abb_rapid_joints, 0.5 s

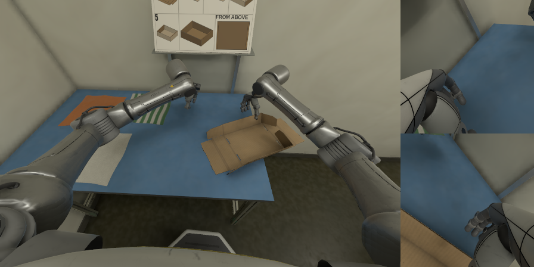R joints 51 35 -39 85 53 -83 16, 732 -200 885, -23 -11 -97, 86 44 -26, 81, tips 11 3 134, 25 100 136, 6 100 135, -11 98 131. L joints 58 32 -51 88 45 -78 42, 746 106 905, -14 4 -99, -96 26 14, 29, tips 15 -19 122, 17 -82 124, 7 -47 81, -11 -43 71. Torso joints 719. Base. Head 5 50. Camera 134 6 1413, 64 6 -77, 9 -100 0
T_ROB_R: MoveAbsJ [51.4,35.3,-39.1,84.8,53.0,-82.6,16.5], vmax, fine, tool0;
T_ROB_R: g_MoveTo 80.8;
T_ROB_R: Set_thumb [10.8,3.0,134.0];
T_ROB_R: Set_index [24.7,100.3,135.7];
T_ROB_R: Set_middle [6.2,99.7,135.5];
T_ROB_R: Set_ring [-11.2,97.7,131.1];
T_ROB_L: MoveAbsJ [57.5,32.3,-50.8,87.9,45.0,-77.9,42.2], vmax, fine, tool0;
T_ROB_L: g_MoveTo 28.8;
T_ROB_L: Set_thumb [14.6,-19.4,122.4];
T_ROB_L: Set_index [16.6,-81.7,123.5];
T_ROB_L: Set_middle [6.8,-47.1,80.6];
T_ROB_L: Set_ring [-11.0,-43.0,71.4];
Set_torso [719.2];
Set_base [0.0,0.0,0.0];
Set_head [4.9,49.9];

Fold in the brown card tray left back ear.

T_ROB_R: MoveAbsJ [50.5,35.4,-39.3,81.8,52.8,-79.9,13.8], vmax, fine, tool0;
T_ROB_R: g_MoveTo 65.2;
T_ROB_R: Set_thumb [12.4,10.7,133.9];
T_ROB_R: Set_index [24.7,92.5,135.7];
T_ROB_R: Set_middle [6.2,90.0,135.5];
T_ROB_R: Set_ring [-11.2,88.0,131.1];
T_ROB_L: g_MoveTo 28.6;
T_ROB_L: Set_thumb [14.5,-19.9,122.4];
T_ROB_L: Set_index [16.6,-81.9,123.6];
T_ROB_L: Set_middle [7.5,-47.1,80.1];
Set_base [-0.2,0.0,0.0];
